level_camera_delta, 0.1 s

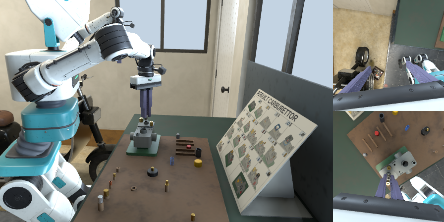R -79 317 976, 0 100 1, -73 0 -69, 13. L -279 137 1450, 0 100 0, 22 0 -98, 128. Base. Camera 455, 1 29 96, 100 -2 0

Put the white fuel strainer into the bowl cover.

R500501500500499500496 L500500500 B500500500
